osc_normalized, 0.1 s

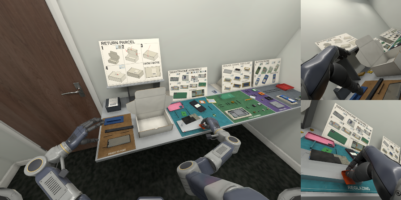R 584 -393 38, 57 17 -80, 82 -9 57, 0, tips 13 35 125, 18 44 122, 7 45 63, -10 43 56, -22 42 51. L 428 281 175, 64 -51 -57, -45 35 -82, 96, tips 15 12 123, 21 -106 124, 4 -106 125, -13 -107 122, -28 -104 102. Base. Head 0 40. Camera 117 0 663, 76 0 -64, 0 -100 0

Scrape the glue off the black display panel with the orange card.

[0.072, 0.021, -0.003, 0.000, 0.000, 0.000, 0.99, 0.000, 0.000, 0.000, 0.000, 0.000, 0.000, 0.000, 0.000, 0.000, 0.000, 0.000, 0.000, 0.000, 0.000, 0.000, 0.000, 0.000, 0.000, 0.000, 0.000, 0.000, -1.00, 0.000, 0.000, 0.000, 0.000, 0.000, 0.000, 0.000, 0.000, 0.000, 0.000, 0.000, 0.000, 0.000, 0.000, 0.000, 0.000, 0.000, 0.000, 0.000, 0.000]
